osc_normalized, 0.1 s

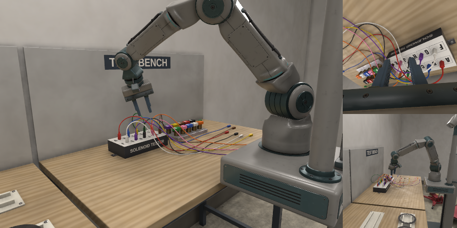R 533 218 205, 12 -39 -91, 53 80 -28, 34. Base. Camera -201 786 377, 70 -69 -20, -70 -71 -1

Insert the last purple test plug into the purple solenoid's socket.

[-0.081, -0.129, 0.004, -0.005, 0.082, 0.070, 0.39, 0.000, 0.000, 0.000]
